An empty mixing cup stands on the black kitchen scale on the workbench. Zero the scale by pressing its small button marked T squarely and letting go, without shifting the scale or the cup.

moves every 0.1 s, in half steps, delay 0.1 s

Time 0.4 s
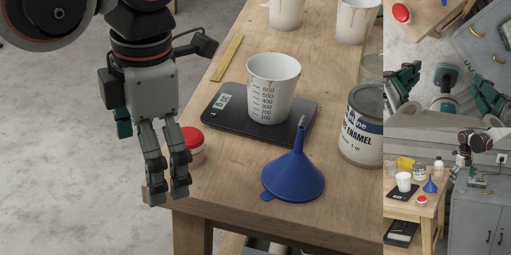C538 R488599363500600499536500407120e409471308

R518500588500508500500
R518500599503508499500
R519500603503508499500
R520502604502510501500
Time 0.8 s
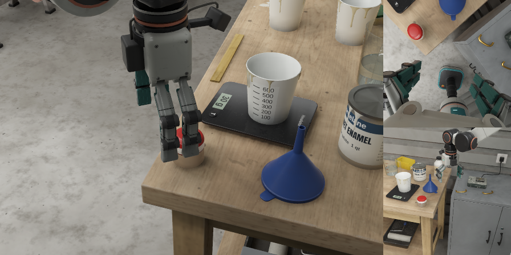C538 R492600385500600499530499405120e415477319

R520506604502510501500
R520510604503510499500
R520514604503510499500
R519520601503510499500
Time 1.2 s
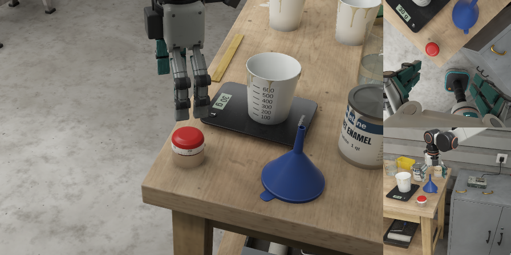C538 R497603409500600499522499403120e423486333

R520528600503510499500
R520536600503508499500
R518544594503508499500
R517550590503510499500
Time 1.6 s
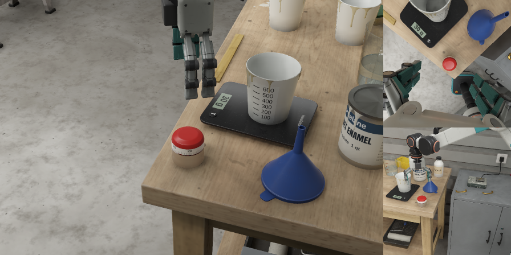C538 R502611431500600499515499401120e430501347

R516552581503510499500
R514550570503508499500
R512542554502506501500
R509532540502504501500
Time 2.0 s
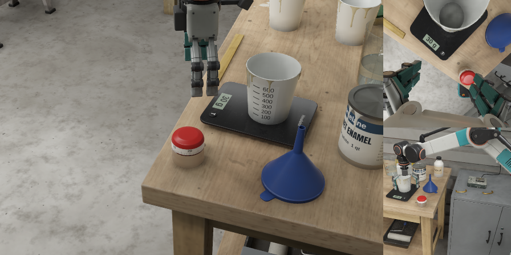C538 R505622448500600499509499400120e434519358

R506522524503504499500
R502512511
R500504504
hold
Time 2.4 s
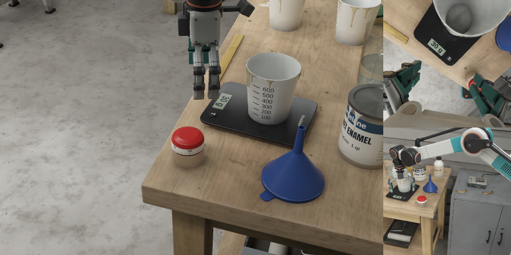C538 R506626452500600500507500400120e436524361

hold
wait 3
R498492495
hold
hold
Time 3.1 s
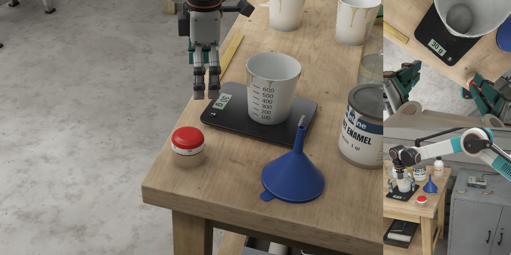C538 R506626452500600500507500400120e435524361

hold
R501504496500500500460
R504512495500500500460
R508520495500500500460
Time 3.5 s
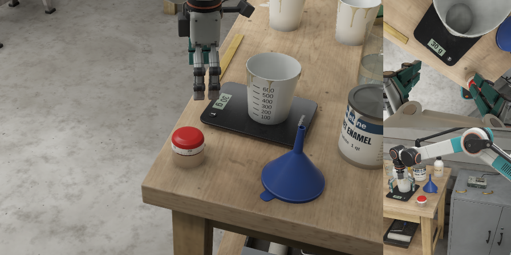C538 R506628451500600500507500400113e436525361

R508524497500502500460
R504526495500502500460
R501526496500500500460
R501524496500500500460
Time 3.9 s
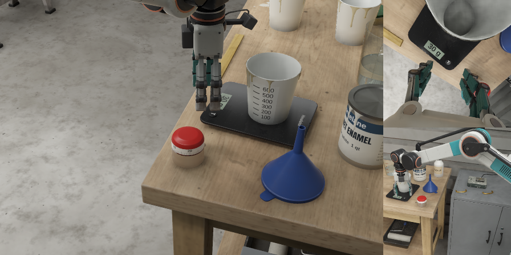C538 R508634451500600500507500400058e437529362

R501522496500500500460
R500518496500500500464
R499516497
R499512497
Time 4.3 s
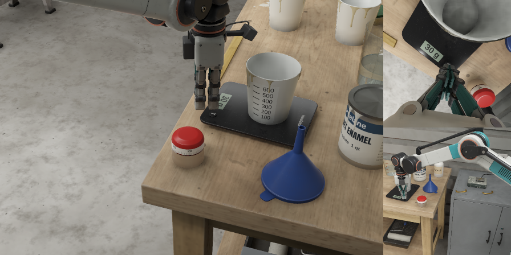C538 R508639451500600500506500400000e438532363

R499510497
R499506497
R499506497
R499506497
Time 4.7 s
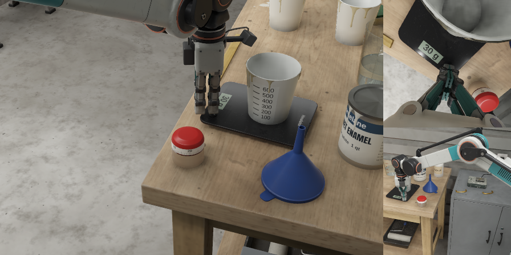C538 R508642451500600500506500400000e439533363

R499504497
R499504497
R499504497
R499504497
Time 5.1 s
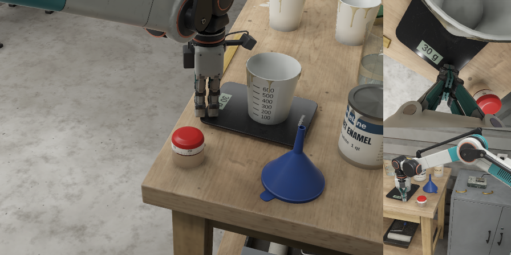C538 R508644451500600500506500400000e439535364

R499500497
R499484497
R499470497
R499474497
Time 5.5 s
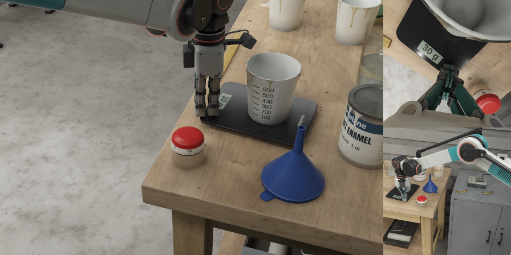C538 R508640451500600500506500400000e439533363

hold
hold
hold
R497482497500500500540
R493464497500500500540
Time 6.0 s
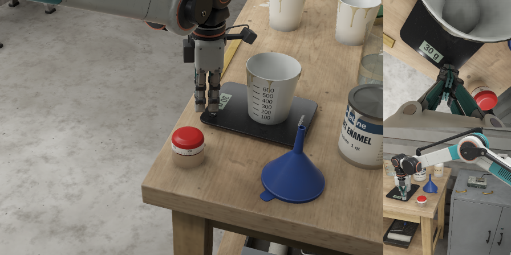C538 R508639451500600500506500400000e438532363

R486448497500500500540
R482438497500500500540
R474436495500500500540
R468438494500500500540
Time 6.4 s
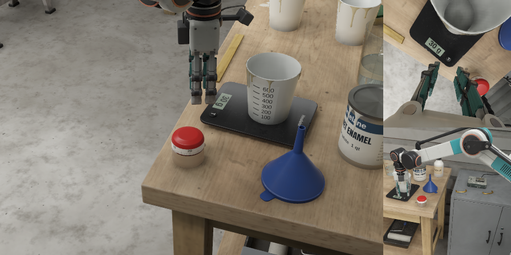C538 R503625451500600500506500400067e435523361

R465448495500500500540
R467458496500500500540
R475472497500500500524
R486482497
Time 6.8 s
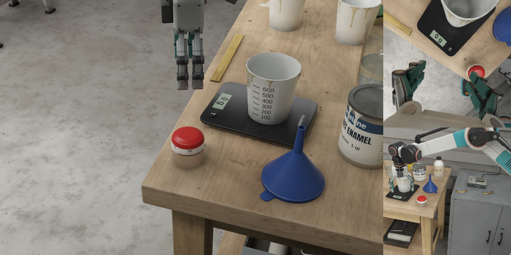C538 R497618450500600499506499400120e430515359

R493490495
hold
hold
hold
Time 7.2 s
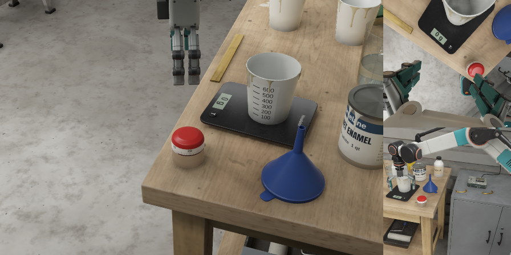C538 R497617450500600499506499400120e430514358

hold
hold
hold
hold
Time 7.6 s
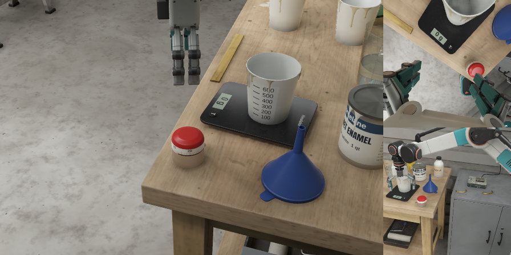C538 R497617450500600499506499400120e430514358

hold
hold
hold
hold
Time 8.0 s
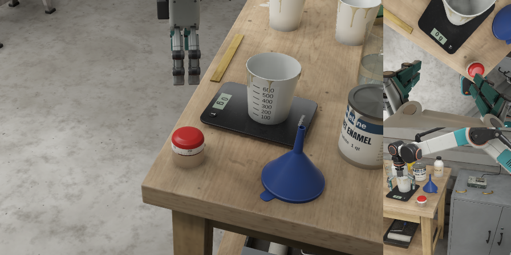C538 R497617450500600499506499400120e430514358

done
